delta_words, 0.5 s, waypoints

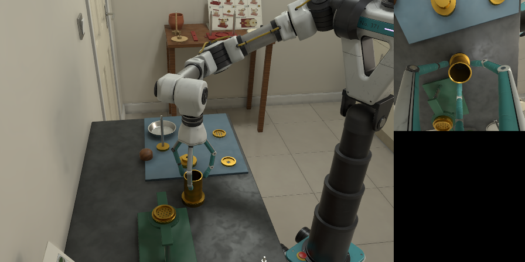R -10 742 906, 0 100 0, 80 0 -60, 66, tips 0 -38 200, 35 20 200, -35 20 200. Base. Camera 831, 0 53 85, 100 0 0

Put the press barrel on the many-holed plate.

R down 3 tipaway 0 close 30t500549483i442467474m558467474 B500500500
